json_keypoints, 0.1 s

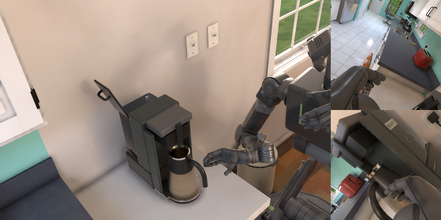R 467 -180 167, 99 13 -2, 13 -99 5, 84, tips 15 -3 124, 21 96 125, 4 96 125, -12 97 121, -28 97 106. L 322 62 499, 35 -83 -43, -90 -42 8, 96, tips 15 12 123, 21 -106 124, 4 -106 125, -13 -107 122, -28 -104 102. Camera 1113 455 1115, -46 -66 -59, -77 63 -10
{"right": {"points": [348.1, -195.8, 169.4, 460.1, -128.7, 164.4, 473.9, -231.2, 169.1], "thumb": [14.9, -2.6, 124.1], "index": [20.9, 95.9, 125.5], "middle": [4.1, 96.0, 125.0], "ring": [-12.4, 96.8, 121.4], "little": [-27.9, 97.3, 106.0]}, "left": {"points": [280.1, 162.0, 551.5, 269.9, 37.9, 504.1, 374.6, 86.9, 494.9], "thumb": [15.0, 12.0, 123.1], "index": [21.1, -105.6, 124.2], "middle": [4.0, -106.2, 125.3], "ring": [-12.6, -106.9, 121.5], "little": [-28.2, -104.4, 102.2]}}

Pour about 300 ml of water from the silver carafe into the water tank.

{"right": {"points": [342.4, -202.0, 148.4, 454.1, -134.2, 147.4, 468.4, -236.7, 148.2], "thumb": [14.9, -2.5, 124.1], "index": [21.1, 95.9, 125.5], "middle": [4.1, 96.2, 125.0], "ring": [-12.6, 97.3, 121.6], "little": [-27.7, 96.9, 106.3]}, "left": {"points": [280.0, 161.6, 551.9, 269.7, 37.5, 504.3, 374.4, 86.6, 495.1]}}
